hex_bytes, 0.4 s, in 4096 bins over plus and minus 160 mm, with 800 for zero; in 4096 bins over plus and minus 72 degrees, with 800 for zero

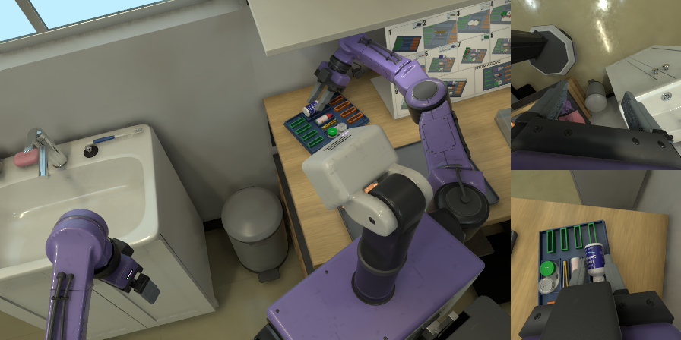R 54 977 911, -55 76 -35, -54 0 84, 30. L -348 746 270, 0 100 0, -91 0 41, 93. Base. Camera 1827, -12 82 56, 99 14 0

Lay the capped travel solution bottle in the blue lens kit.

7BF80184D800800800C8A800800800800800800035800800800
